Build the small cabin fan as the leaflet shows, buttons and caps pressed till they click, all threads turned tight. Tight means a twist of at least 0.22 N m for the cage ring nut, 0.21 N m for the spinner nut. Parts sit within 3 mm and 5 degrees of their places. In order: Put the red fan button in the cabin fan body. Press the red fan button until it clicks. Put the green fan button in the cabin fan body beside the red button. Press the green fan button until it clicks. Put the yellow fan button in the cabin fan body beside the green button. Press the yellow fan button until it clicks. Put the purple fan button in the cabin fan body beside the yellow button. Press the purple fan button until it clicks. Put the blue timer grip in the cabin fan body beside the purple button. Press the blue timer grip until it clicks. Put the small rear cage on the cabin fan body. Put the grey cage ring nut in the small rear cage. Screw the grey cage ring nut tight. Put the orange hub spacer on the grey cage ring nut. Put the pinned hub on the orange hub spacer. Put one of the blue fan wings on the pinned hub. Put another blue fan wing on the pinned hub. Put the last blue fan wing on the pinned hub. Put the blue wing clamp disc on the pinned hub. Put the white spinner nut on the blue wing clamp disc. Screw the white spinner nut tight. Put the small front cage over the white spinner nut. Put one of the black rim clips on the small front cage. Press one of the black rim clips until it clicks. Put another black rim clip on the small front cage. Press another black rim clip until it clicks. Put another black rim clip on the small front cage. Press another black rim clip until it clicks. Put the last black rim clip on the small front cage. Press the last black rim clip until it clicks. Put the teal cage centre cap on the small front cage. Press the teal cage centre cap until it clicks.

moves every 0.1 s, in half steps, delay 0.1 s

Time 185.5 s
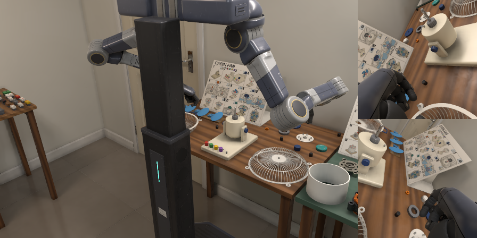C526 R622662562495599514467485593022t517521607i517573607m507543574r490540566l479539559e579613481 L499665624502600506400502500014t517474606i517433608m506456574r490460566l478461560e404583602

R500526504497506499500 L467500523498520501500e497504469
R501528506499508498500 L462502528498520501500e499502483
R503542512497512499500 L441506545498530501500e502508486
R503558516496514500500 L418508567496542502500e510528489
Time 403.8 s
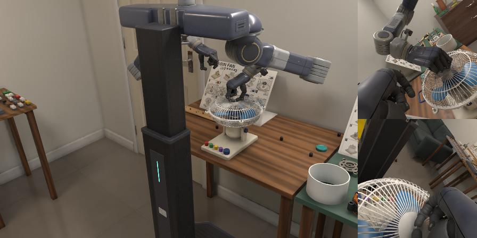C526 R555649594492600499402492483000t517535606i519553608m506545563r490543556l478542551e618596534 L532623637521596480429529564025t516481607i516425608m507457574r490460566l479461559e442617642

Rt500498500i500502500
Rt500496501i500504500
Rt500495500i499504500
Rt500494500i499508500m500499505r500498503l500498504
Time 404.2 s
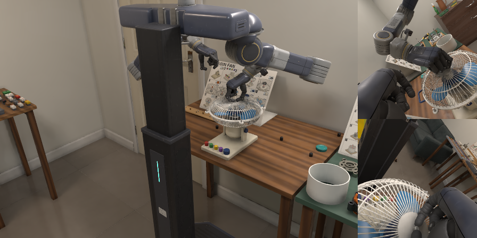C526 R555649594492600499402492483004t517532607i519556608m506545563r490543556l478542551e618596534 L532623637521596480429529564025t516481607i516425608m507457574r490460566l479461559e442617642

Rt501499500m500498507r500498506l500499503
Rm500498507r500499504l501498505
Rm500500506r500500502
Rm500500504r500500502l500500502
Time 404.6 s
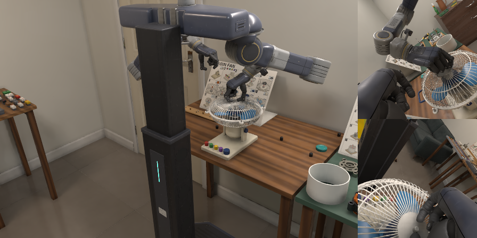C526 R555649594492600499402492483008t518530607i518563608m506543570r490541561l478540555e618596534 L532623637521596480429529564025t516481607i516425608m507457574r490460566l479461559e442617643

Rm500500503l500500502
Rr500500502
Rr500500502l500500502
Rr500500502
R501498497r500500502l500500502 L498500496t501496500i501505500
